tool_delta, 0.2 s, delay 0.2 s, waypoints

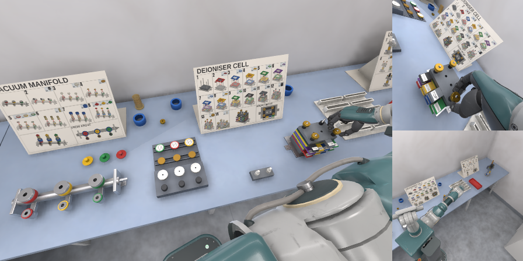R 549 582 403, 1 100 0, -68 0 73, 23, tips 15 26 125, 23 63 126, 6 66 125, -10 40 66, -21 39 60. Base. Head -27 55. Camera 713, 0 82 57, 100 0 0

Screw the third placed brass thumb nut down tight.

R499502500499499549496t500499500i500499499m500491501r500500500l500500500 B500500500 E502500
